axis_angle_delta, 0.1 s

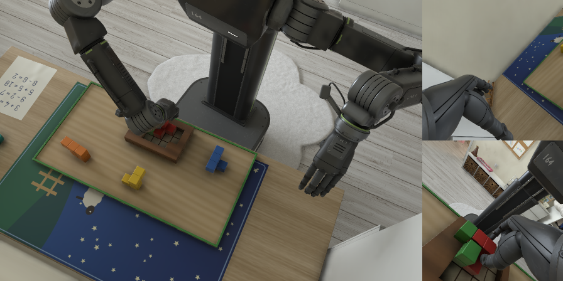R 382 -15 74, -2 1 -100, -99 -12 1, 20, tips 13 16 104, 13 62 106, 5 36 62, -8 34 55, -18 32 49. L 405 405 311, 0 0 -100, -100 0 0, 81, tips 13 10 103, 18 -89 104, 3 -90 105, -11 -90 102, -24 -88 86. Base. Camera 787 324 1006, -41 -18 -90, -52 85 7

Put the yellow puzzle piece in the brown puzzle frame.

right position: 0.5 0.2 1.7; rotation: 0.16 -0.05 -0.99 2.5; gripper: 2.5; thumb: 0.0 -0.3 0.0; index: 0.0 0.3 0.0; middle: 0.0 0.0 0.0; ring: 0.0 0.0 0.0; little: 0.0 0.0 0.1
left position: 0.0 0.0 0.0; rotation: 0.90 -0.43 -0.02 0.1
base: 0.0 0.0 0.0
